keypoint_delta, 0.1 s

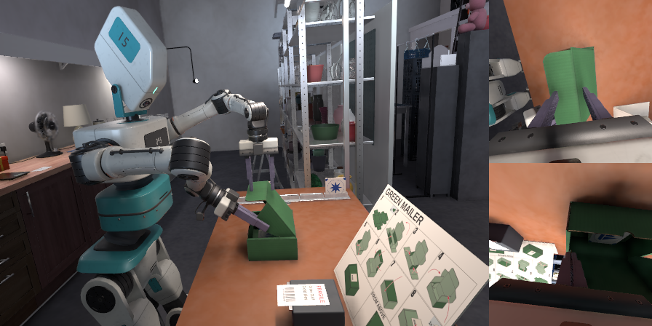R 29 436 939, 81 58 -9, 12 -3 99, 2. L 33 336 1043, 1 100 0, 100 -1 -9, 62. Base. Camera 552, -2 23 97, 100 8 0

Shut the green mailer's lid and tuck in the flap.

R501500500496502486500502514 L500501500504499500495499500
